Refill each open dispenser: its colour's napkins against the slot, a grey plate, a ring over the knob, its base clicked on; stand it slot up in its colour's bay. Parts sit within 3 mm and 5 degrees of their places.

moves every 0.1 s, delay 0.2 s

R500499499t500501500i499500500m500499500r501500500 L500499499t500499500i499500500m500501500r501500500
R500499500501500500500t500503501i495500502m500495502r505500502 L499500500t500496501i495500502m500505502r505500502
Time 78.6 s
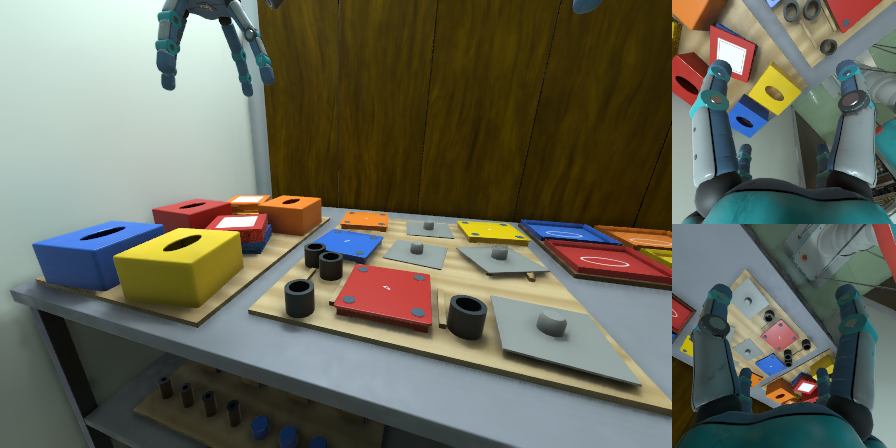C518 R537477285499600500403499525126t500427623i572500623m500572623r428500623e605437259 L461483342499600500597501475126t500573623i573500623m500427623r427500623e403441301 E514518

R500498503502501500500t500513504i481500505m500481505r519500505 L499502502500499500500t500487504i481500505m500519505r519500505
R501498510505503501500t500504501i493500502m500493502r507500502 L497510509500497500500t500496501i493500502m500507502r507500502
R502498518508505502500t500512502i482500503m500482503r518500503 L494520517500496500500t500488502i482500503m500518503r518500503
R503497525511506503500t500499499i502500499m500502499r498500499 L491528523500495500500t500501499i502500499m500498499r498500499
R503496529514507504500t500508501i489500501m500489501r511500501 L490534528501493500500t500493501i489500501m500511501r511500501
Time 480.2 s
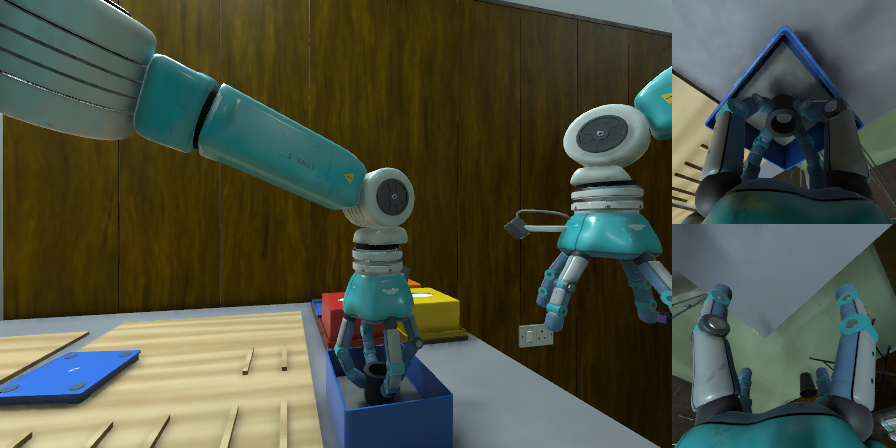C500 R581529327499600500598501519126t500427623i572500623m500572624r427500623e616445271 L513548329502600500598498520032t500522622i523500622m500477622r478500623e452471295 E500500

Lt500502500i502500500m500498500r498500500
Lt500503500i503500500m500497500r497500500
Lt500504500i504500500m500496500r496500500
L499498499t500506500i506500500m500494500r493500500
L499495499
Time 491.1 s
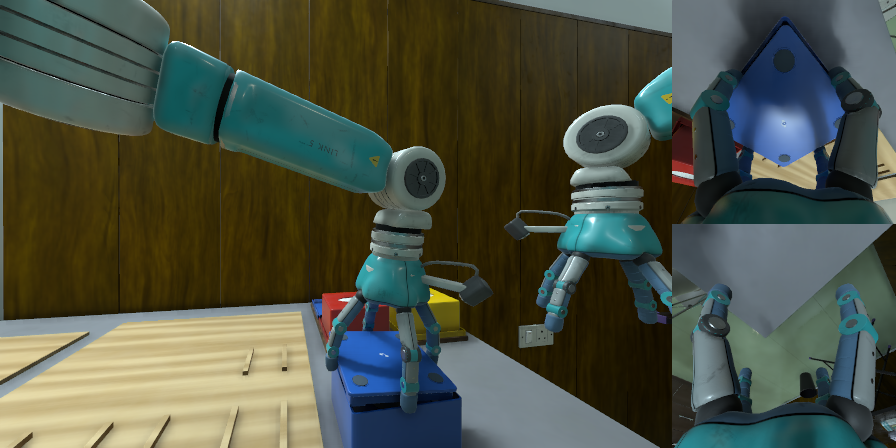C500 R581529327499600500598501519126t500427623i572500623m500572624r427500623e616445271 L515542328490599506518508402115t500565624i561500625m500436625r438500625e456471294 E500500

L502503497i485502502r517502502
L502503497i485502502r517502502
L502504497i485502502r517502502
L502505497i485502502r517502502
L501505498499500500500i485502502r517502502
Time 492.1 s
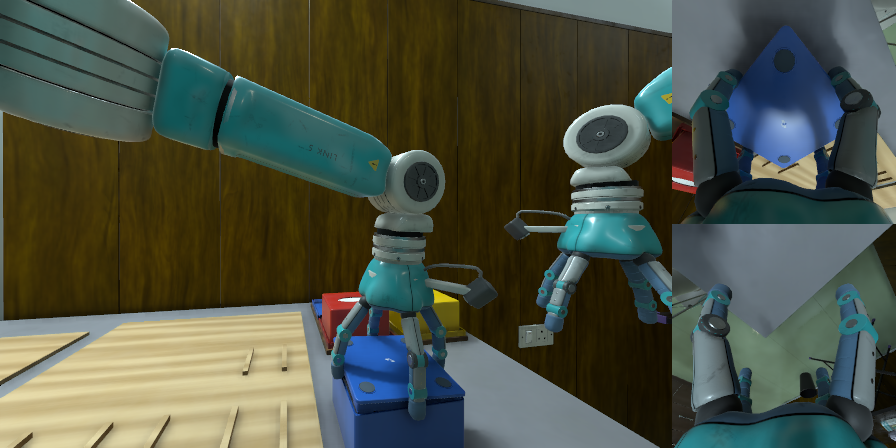C500 R581529327499600500598501519126t500427623i572500623m500572624r427500623e616445271 L516544327495600505518505402115t500565624i562500625m500436625r438500625e456472294 E500500

Li485503502m501523503r517503502
Li485503502m501523503r517503502
Lt500489502i488502502m501517503r513502502
L500501499t500496501i496501501m500506501r504501501
L500499499500500500500t500501500i501500500m500499500r499500500
L500499499t500502500i502500500m500498500r498500500
L500498500t500503500i503500500m500497501r497500501
L500497500498500498500i503500500
L500495499497500495500
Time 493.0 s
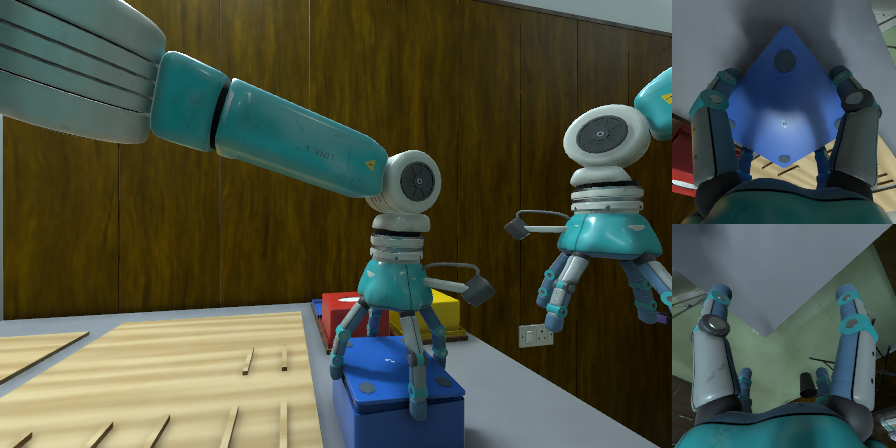C500 R581529327499600500598501519126t500427623i572500623m500572624r427500623e616445271 L516544327495600504518504402120t500567624i563500624m500434624r435500624e455472295 E500500

L499492499t500502500m500502500
L499489499499500499500i502500500m500500499r499500499e499491499
L500485499500497500500t500501499i503500499m500499498r498500498e502490499
L500484499500491500500i503500499m500497498r497500498
L500489499500479500500i503500499
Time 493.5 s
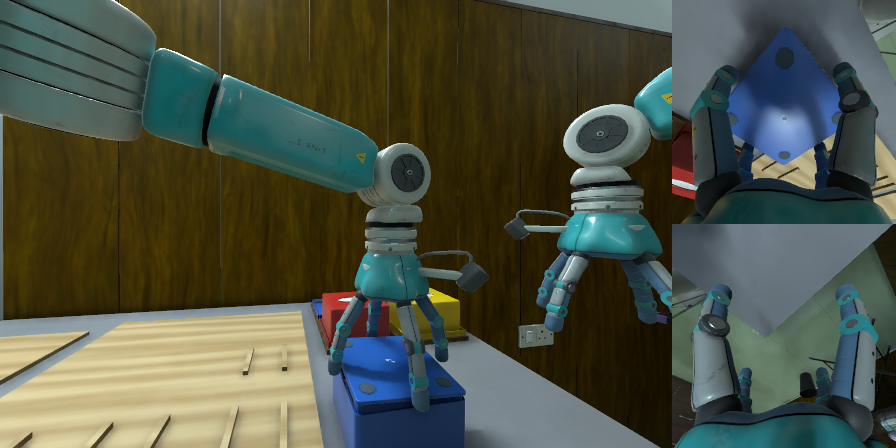C500 R581529327499600500598501519126t500427623i572500623m500572624r427500623e616445271 L516541327500600500519500402124t500570624i567500624m500433625r433500625e453471295 E500500

L500495499500468500500
L501498499500463500500m500499500
L500499499500462500500m500499500r499500500
L500499499500470500500
L500499499500480500500t500496500i496500500m500504500r504500500
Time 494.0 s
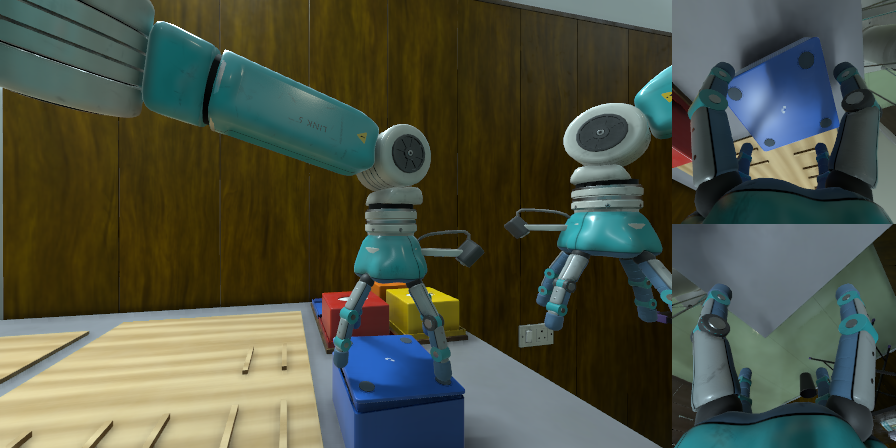C500 R581529327499600500598501519126t500427623i572500623m500572624r427500623e616445271 L516537327499600500559501419126t500570623i570500623m500430623r430500623e454467294 E500500

L500501499500489500500t500496501i496500501m500505501r505500501
L500503499t500491502i488500503m500512503r513500503
L500507499t500499500i499500500m500501500r501500500
L500509500t500495501i491500502m500509502r509500502
L500510499t500490502i484500502m500517502r515500502
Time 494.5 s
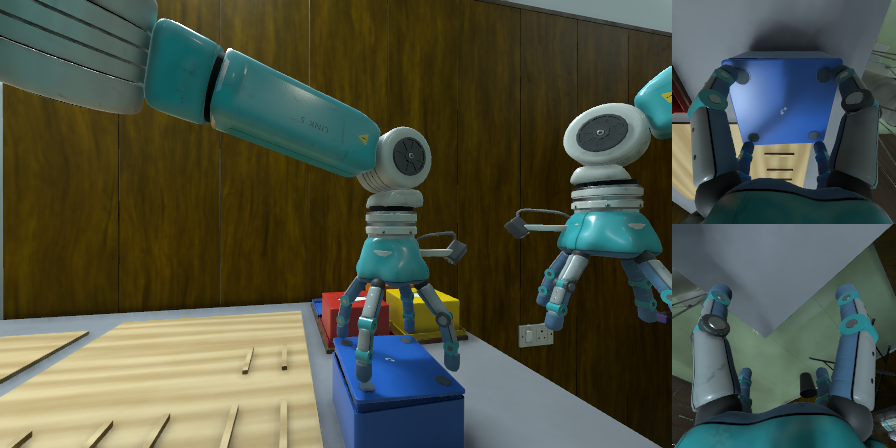C500 R581529327499600500598501519126t500427623i572500623m500572624r427500623e616445271 L516538327499600500583501444118t500566624i566500624m500434624r435500624e454467294 E500500

L500511499t500486502i479500502m500522502r521500502
L499514499t500505498i505500498m500493498r495500498
L499515499t500511497i512500496m500484496r488500496
L499518499t500512497i516500495m500482496r485500496
L498521500i513500496m500484497r487500497
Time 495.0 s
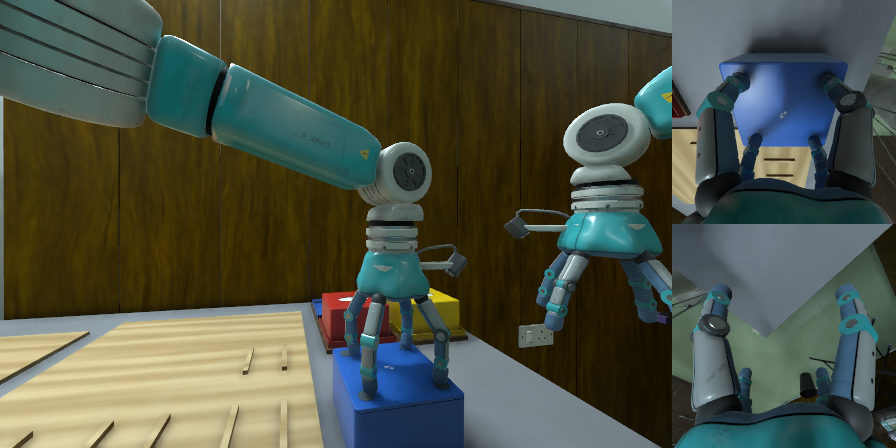C500 R581529327499600500598501519126t500427623i572500623m500572624r427500623e616445271 L517541327500600501583501444091t500555626i554500626m500450626r444500626e455469295 E500500

L496521501t500501500i503500499m500484497r491500498
L495522502i499500501m500483497
L495523502i497500501m500481496r501500500
Li497500501m500479496r505500501
Lm500477496r506500502
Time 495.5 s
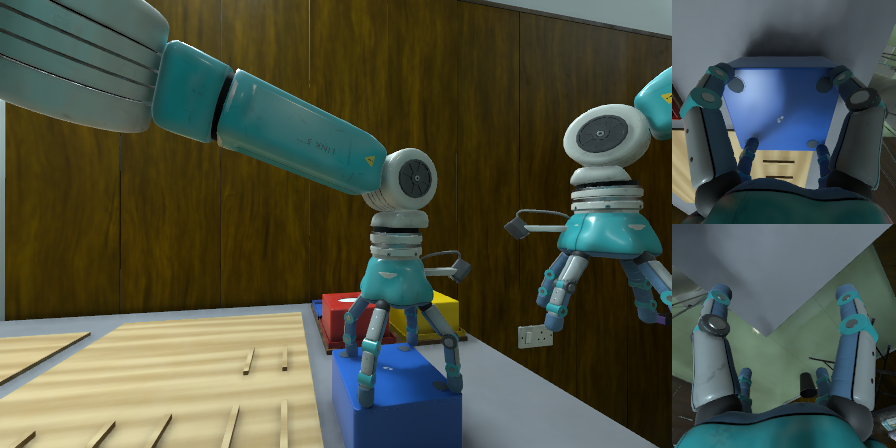C500 R581529327499600500598500519126t500427623i572500623m500572624r427500623e616445272 L517543327499600502583502444110t500567623i569500622m500444624r428500621e456470295 E500500

L495523502m500476495
L495522502t500503500i502500500m500472493r501500501
L494518503t500508500i506500501m500467490r495500501
L494513503t500510499i506500500
L495503502t500506499m500477490r496500500
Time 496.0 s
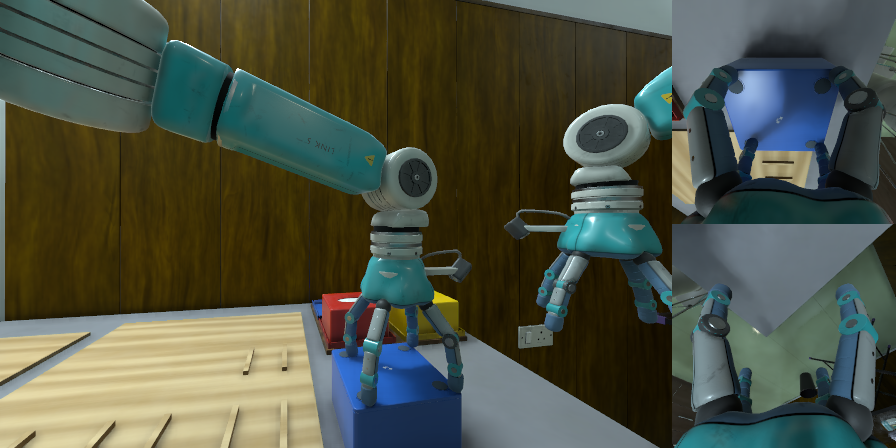C500 R581529327499600500598501519126t500427623i572500623m500572624r427500623e616445272 L518543327499600502583502444115t500567623i568500623m500439624r431500623e456470295 E500500

R499497500 L497489500t500501500m500494497r500500501
R497493498 L499485498t500498501m500505504r501500500
R492489499 L499486498m500514508
R478485500 L492481496m500515508e488484500
R463483501 L484475492m500512505e480476500
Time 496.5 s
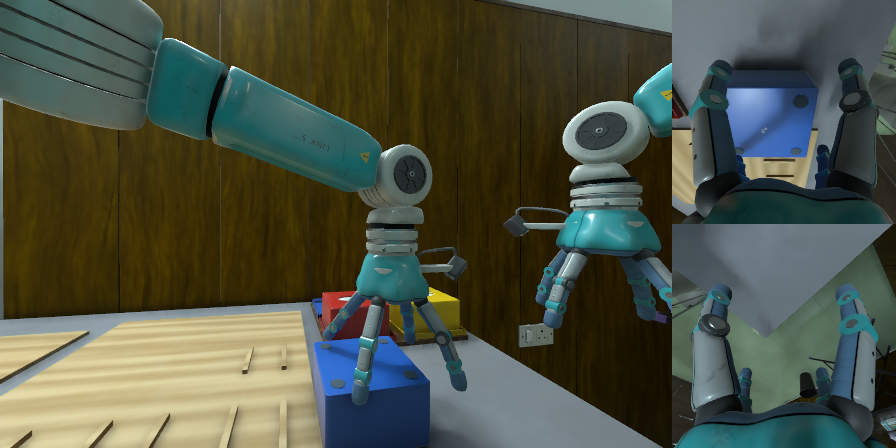C500 R580528327499600500598501519126t500427623i572500623m500572624r427500623e616445271 L516541327499600500583501444126t500574623i573500623m500411615r426500623e455469295 E500500

R451490501500500499500 L472479485
R447501500 L463487481
R445506501500501500500 L459492480
R445506502e460500520 L457496478
R445506501e457502519 L456498477
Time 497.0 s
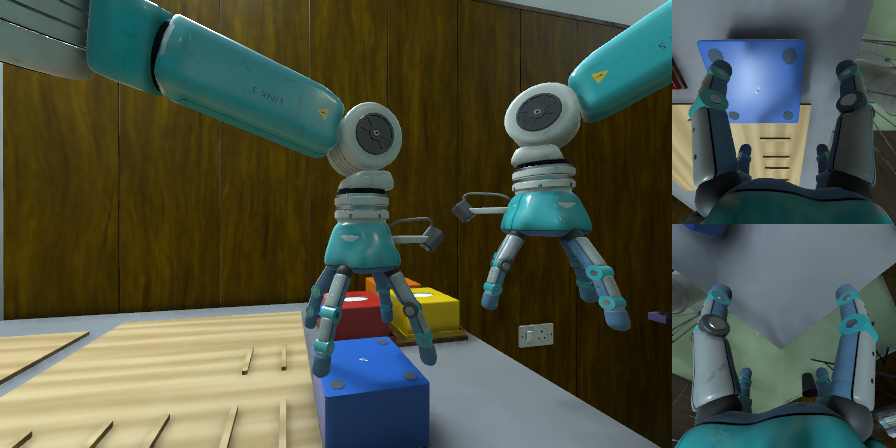C500 R557524328500600500598500519126t500427623i572500623m500572624r427500623e600442280 L503532320500600501582501443126t500573623i573500623m500427623r427500623e436456295 E500500

R445506501e457505517 L456498477
R446509501500500500500e457510516 L456498477
R448513502e457513514 L457498478
R457519501e462516512 L462498480
R468524500 L468498483
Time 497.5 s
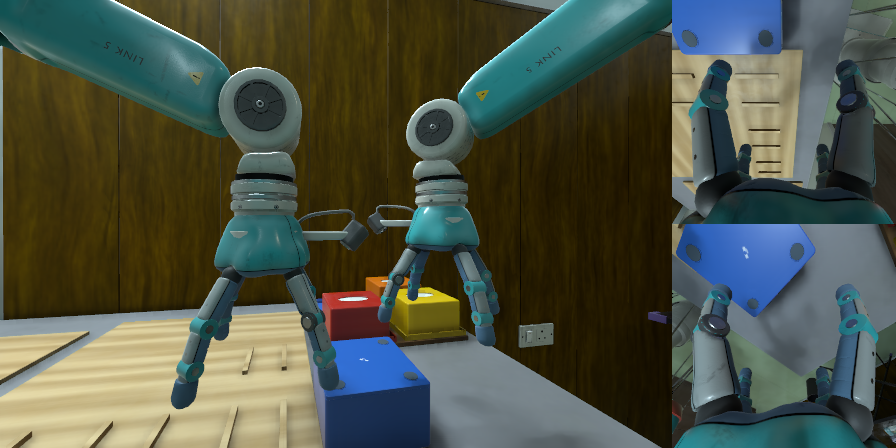C500 R529528329501600499598500518126t500427623i572500623m500572624r427500623e581444288 L481531309500600500582500443126t500573623i573500623m500427623r427500623e416451291 E500500

R483519500 L480499489
R494510500 L490499494
hold
R501500499
hold
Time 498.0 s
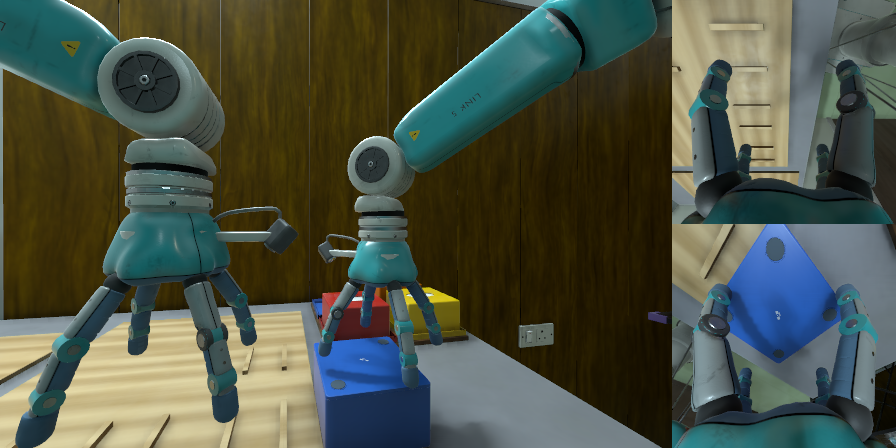C500 R515538329500600499598500518126t500427623i572500623m500572624r427500623e567451292 L466531302500600500582500443126t500573623i573500623m500427623r427500623e402448285 E500500

hold
hold
R496497500
R492495501
R488495503
R485496504501499500500
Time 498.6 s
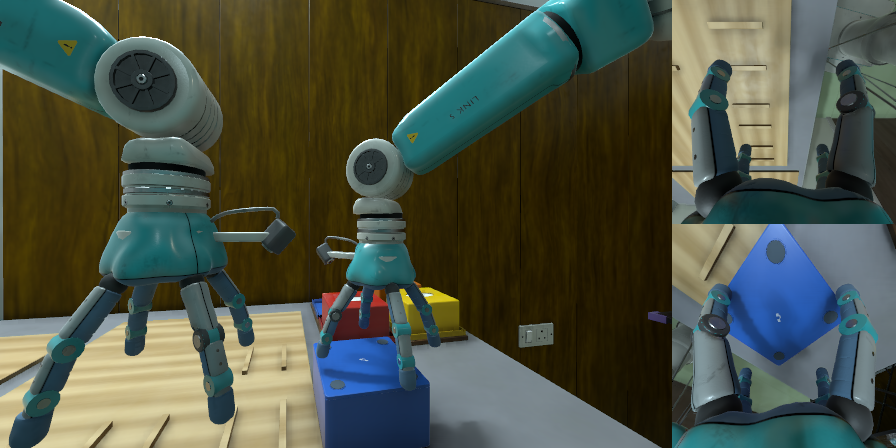C500 R513538330500600499598500518126t500427623i572500623m500572624r427500623e567451292 L466531302499600500582500443126t500573623i573500623m500427623r427500623e402449285 E500500

R489499502
R495502500
hold
hold
hold
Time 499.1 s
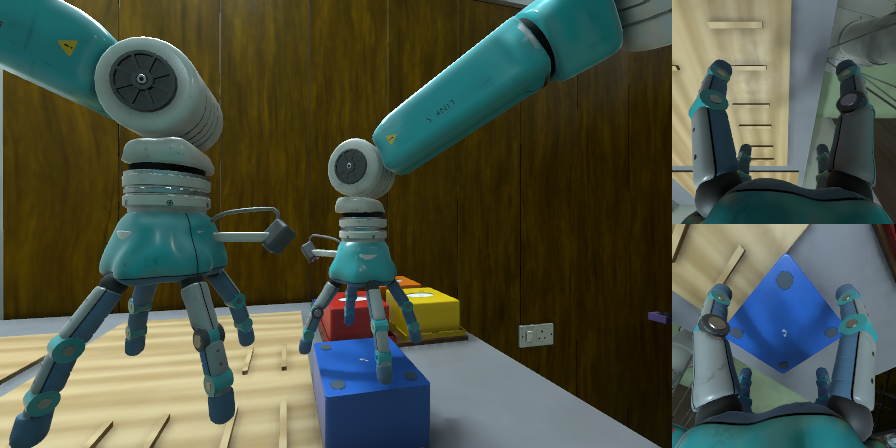C500 R508538331500600500598500519126t500427623i572500623m500572624r427500623e562453293 L466531302499600500582500443126t500573623i573500623m500427623r427500623e402449285 E500500

R500501499
R500503499500501501500
R500508499
R500512500
R500513499
R500511499
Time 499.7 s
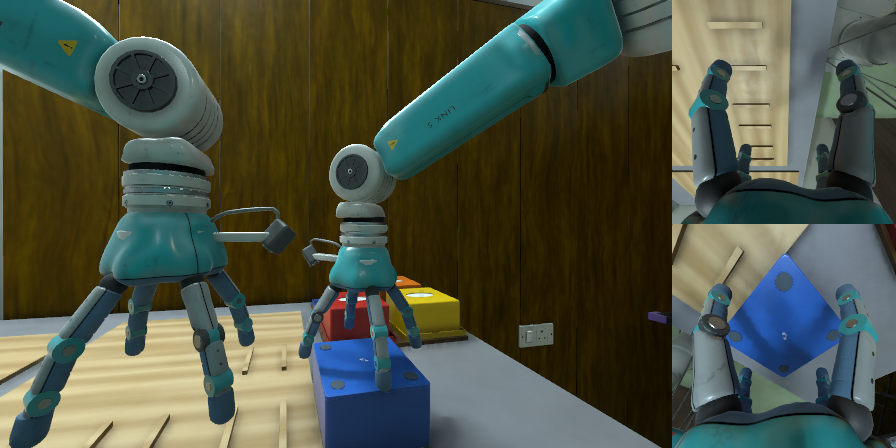C500 R509540331500600500598500518126t500427623i572500623m500572624r427500623e562455293 L466531302500600500582500443126t500573623i573500623m500427623r427500623e402449285 E500500

R500507499
R500503500
hold
R500499499
Rt500504500i496500500m500496500r504500500
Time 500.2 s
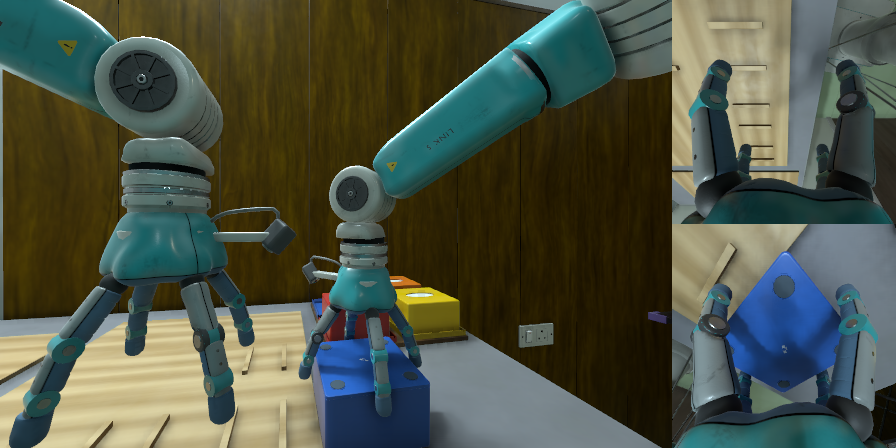C500 R508546331500600500598500518126t500427623i572500623m500572624r427500623e562458294 L466531302500600500582500443126t500573623i573500623m500427623r427500623e402449285 E500500

Rt500512500i488500500m500489500r512500500
Rt500512500m500489500
Rt500508500i495500500m500495500r505500500
Rt500505503i486500504m500487504r515500504
Rt500522503i461500502m500461502r540500502
Rt500538500i439500492m500440492r561500492
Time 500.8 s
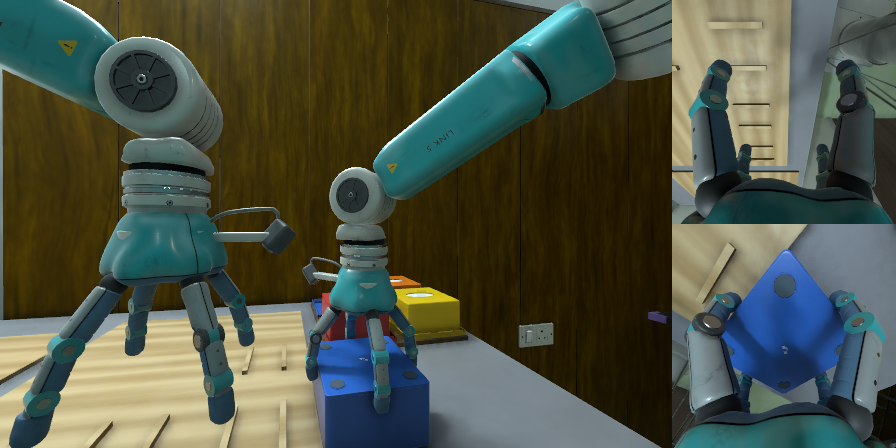C500 R508546331500600500598500518114t500437623i566500623m500565623r434500623e561458294 L466531302500600500582500443126t500573623i573500623m500427623r427500623e402449285 E500500

Rt500538498i439500490m500440490r561500490
Rt500538498
R500499499r561500490
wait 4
R500500499
hold
hold
R500495499 L500493500500500499500
R501489499499500501500 L501485500500499497500
R501474499499501503500 L502473502500497493500e489490489
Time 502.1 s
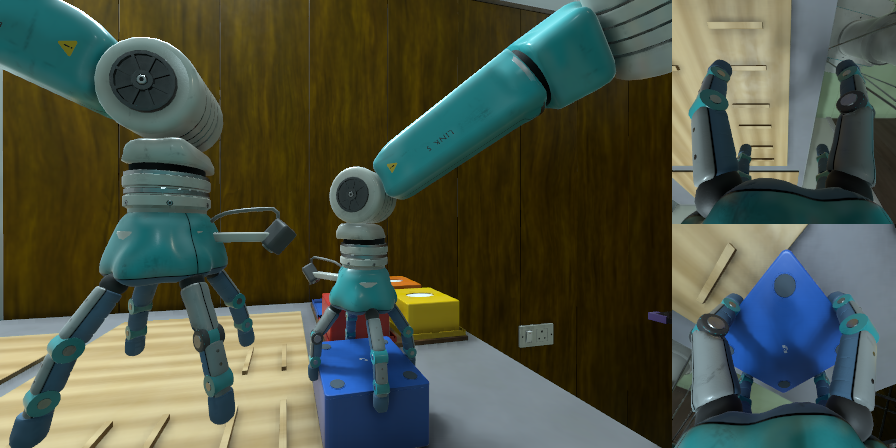C500 R508546331499600500598501518110t500439625i563500624m500563625r436500624e562458294 L466531302499600500582500443126t500573623i573500623m500427623r427500623e402449285 E500500

R503462498500501505500 L504465503500496489500
R506459496499501510500 L506467504500495486500
R509464495498501515500 L507475506499494484500
R511468495497502517500e542490492 L508479507498494483500
R511471495497502518500 L507479506498493482500
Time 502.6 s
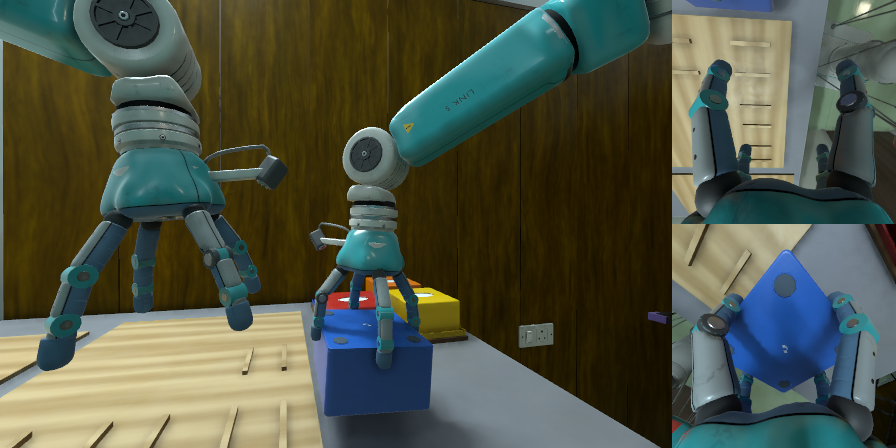C500 R510533331491600498598509517110t500439625i563500624m500563625r436500624e570451292 L468518304515599500585487448126t500573623i573500623m500427623r427500623e395445280 E500500

R510471494497502518500 L506479506498494482500
R511472494497502518500 L507479506497494482500
R511473495498502518500 L508480506497494483500
R511473495498502518500 L507480506497495483500
R511472494498502518500 L507480506496495483500
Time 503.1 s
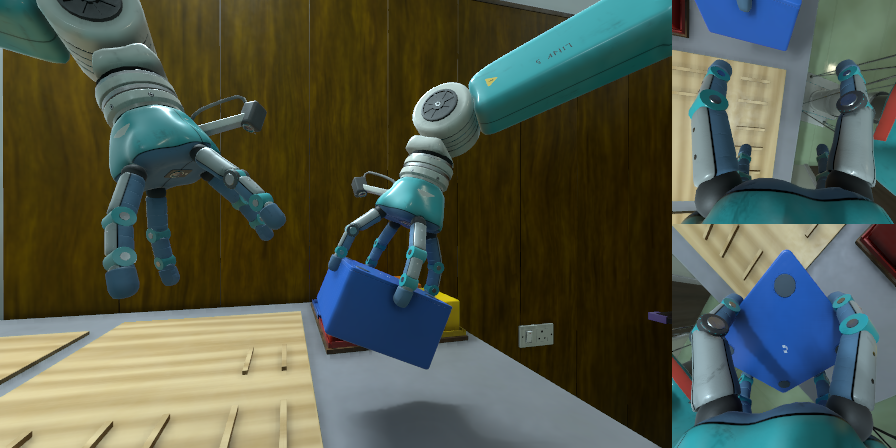C500 R515517328458591494590542512110t500439625i563500624m500563625r436500624e593450287 L473506308547588500581457460126t500573623i573500623m500427623r427500623e384450275 E500500

R510473494498502518500 L508480506495495483500
R510473494498502518500 L508480506495495482500e492510497
R511473495498502518500 L507480506496496482500
R511473494499502519500 L507479506496496482500
R510473494499502519500 L508480506494496483500
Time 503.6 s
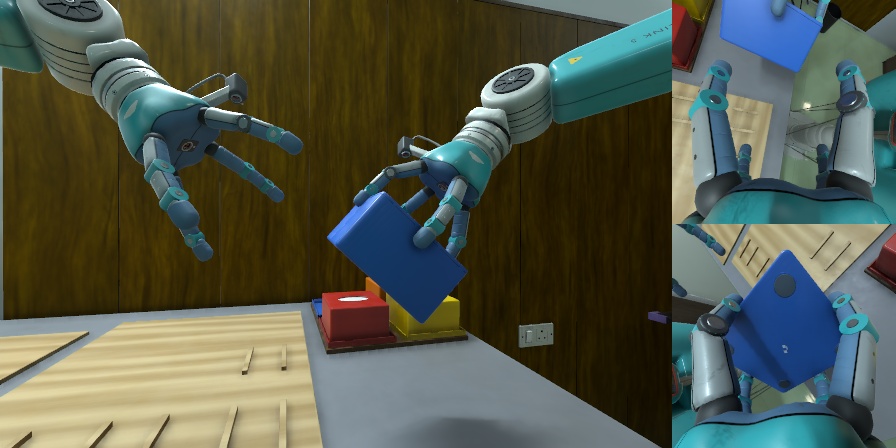C500 R520502326430571494571571506110t500439625i563500624m500563625r436500624e611455280 L478496312573568499566430472126t500573623i573500623m500427623r427500623e379456272 E500500

R510473495498502518500e520511486 L508480506494497483500
R510474494499502518500 L508481506494497483500
R509474494499502518500 L507481506494497482500
R509473494499502518500t500537498i439501490m500440490r561501490 L508480505494498482500
R509473494500502518500 L508480506494499483500
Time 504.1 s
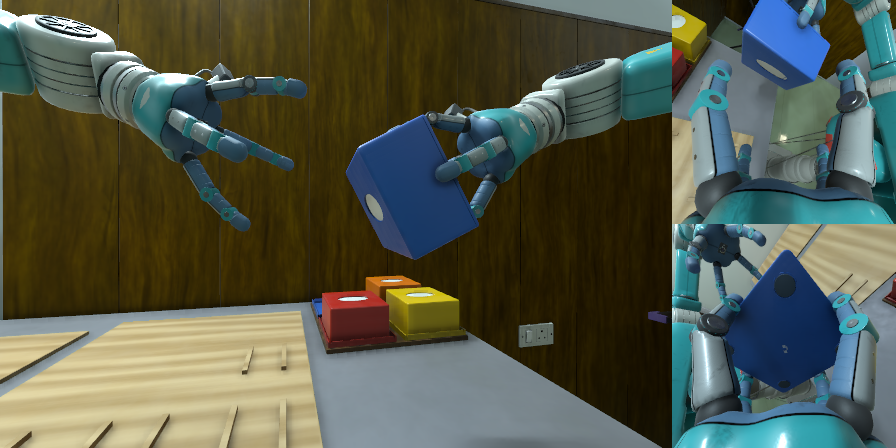C500 R525487323409542496542591502110t500439625i563500624m500563625r436500624e624463272 L483485316591541500541410484126t500573623i573500623m500427623r427500623e376464273 E500500

R507474494500502518500i439501490r561501490 L508481506494499483500
R500477495500501517500i439501490r561501490 L508482505494499484500
R491480495500501514500i439501490r561501490 L507484504495499486500
R480485496500501510500i439501490r561501490 L504489503497500490500
R472491497500501506500i439501490r561501490 L502494501498500495500
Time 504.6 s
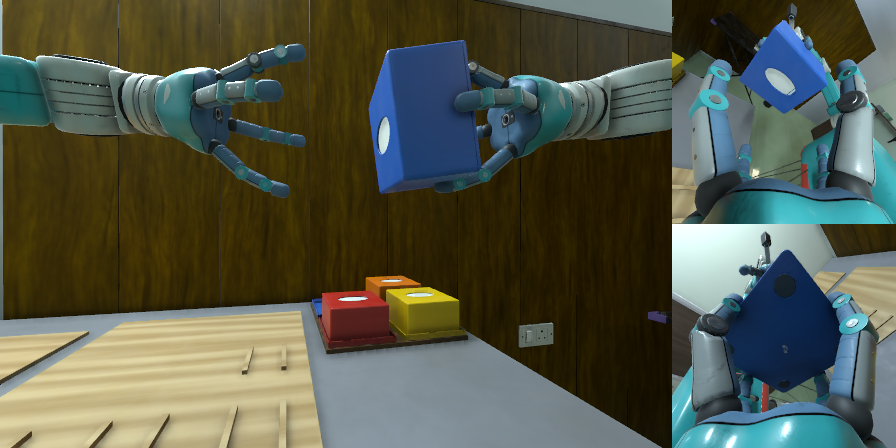C500 R529473321400509499509600501110t500439625i563500624m500563625r436500624e631472267 L488474320600510500510401497126t500573623i573500623m500427623r427500623e377477277 E500500

R470496498i439502490r561501490
R473497499i439502490r561502490e485496515
R482498499i439502490r561502490e490496510 Le500498500
R491498499i439502490r561502490
R497498498i439502490r561502490
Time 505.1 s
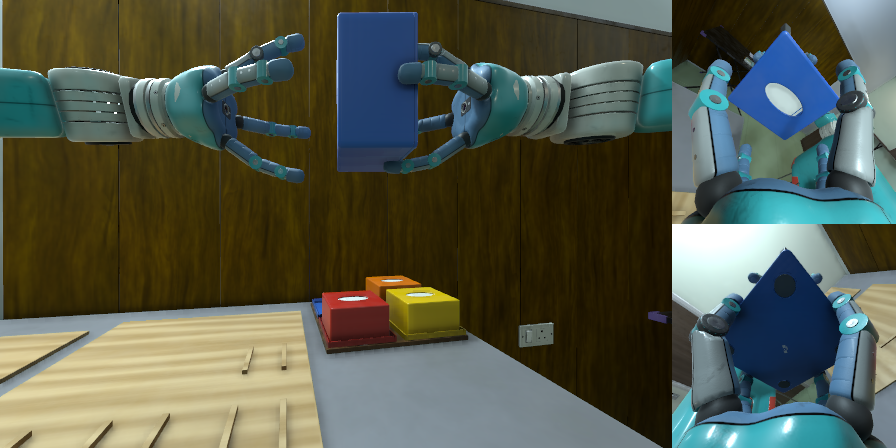C500 R515469320400499500499600500110t500439625i563500624m500563625r436500624e625474274 L489470321600500500500400500126t500573623i573500623m500427623r427500623e378481279 E500500

Ri439502490r561502490
Ri439502490r561502490
R500498499i439502490r561502490
Ri439502490r561502490
Ri439502490r561502490
Ri439502490r561502490
Ri439502490r561502490
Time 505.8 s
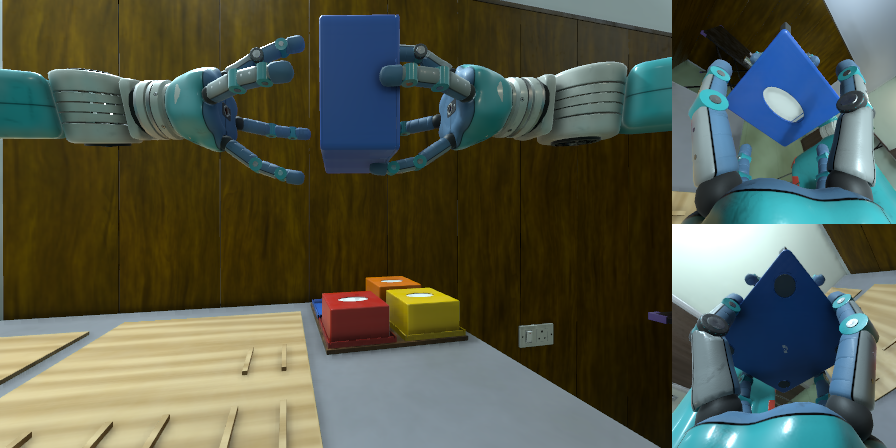C500 R513469320400500500500600500110t500439625i563500624m500563625r436500624e624474276 L489471321600501500501400500126t500573623i573500623m500427623r427500623e378481278 E500500

Rt500536498i439502490r561502490
Ri439502490r561502490 L502498498501500499500
Ri439502490r561502490 L505498498
Ri439502490r561502490 L510499498501500499500
Ri439502490r562502490 L514499498501499498500
Ri439502490r562502490 L515499499
Ri439502490r562502490 L514499499501500500500
Ri439502490r562502490 L510498499501500500500
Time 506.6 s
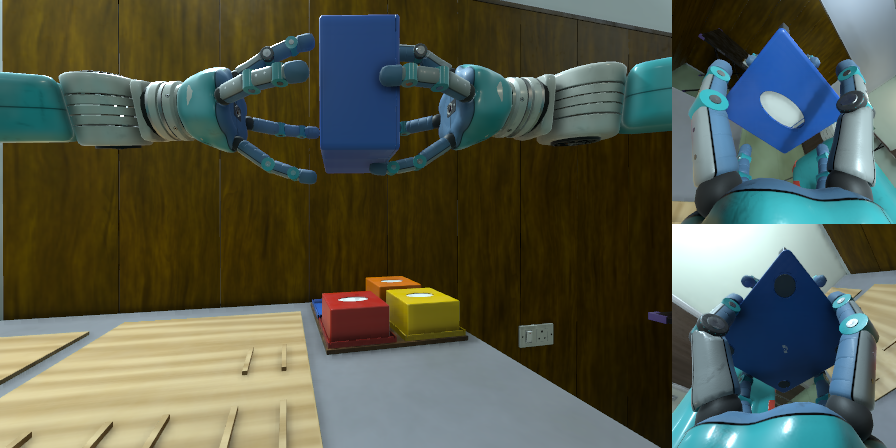C500 R513469320400500500500600500110t500439625i563500624m500563625r436500624e624474276 L493471321600498500498400499126t500573623i573500623m500427623r427500623e380483280 E500500

Ri439502490r562502490 L505498498
Ri439502490r562502490 L501498499
Ri439502490r562502490
Ri439502490r562502490
Ri439502490r562502490 Lt500496500i495500500m500505500r504500500
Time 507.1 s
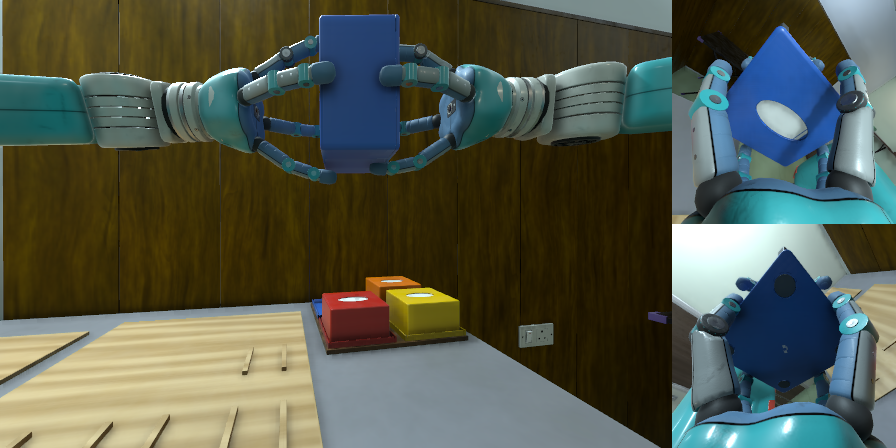C500 R513469320400500500500600500110t500439625i563500624m500563625r436500624e624474276 L497471321600498501498400498126t500573623i573500623m500427623r427500623e383483283 E500500

Ri439503490r562503490 Lt500488500i488500500m500513500r512500500
Ri439503490r562503490 Li488500500r512500500
Ri439503490r562503490 Lt500491500i496500500m500505500r509500500
Ri439503490r562503490 Lt500496502i489500503m500511503r510500503
Ri439503490r562503490 Lt500482503i465500501m500535501r535500502
Ri439503490r562503490 Lt500466500i443500492m500557492r556500494
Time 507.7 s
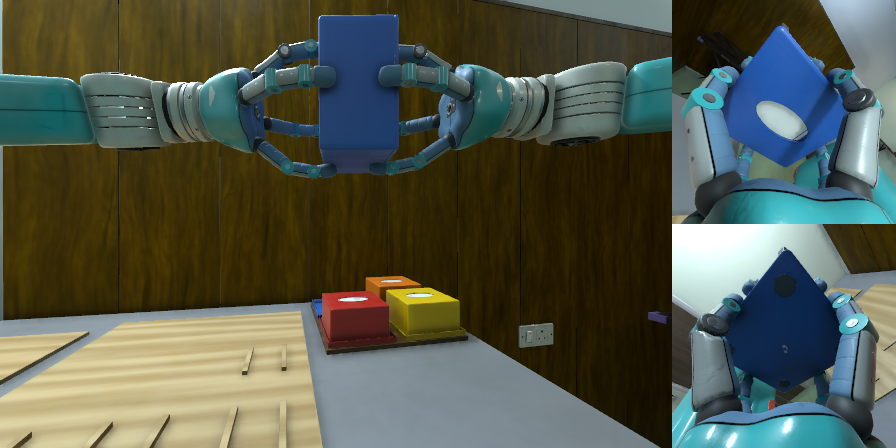C500 R513469320400500500500600500110t500439625i564500624m500563625r436500624e624474276 L497471321600498501498400498114t500563623i566500623m500435622r434500622e383483283 E500500

Ri439503490r562503490 Lt500460498i438500488m500561487r562500489
Ri439503490r562503490 Lr562500489
Ri439503490r562503490
Ri439503490r562503490
Ri439503490r562503490
Ri439503490r562503490
Rt500527500i452502497m500453497r548502497
Rt500509501i484501502m500484502r516501502
Rt500499500i501500500m500501500r499500500
Rt500498500i502500500m500502500r498500500
Rt500497501i503500501m500503501r497500501
Rt500497500i503500501m500502501r498500501
Rt500492499i504500500m500504500r497500500
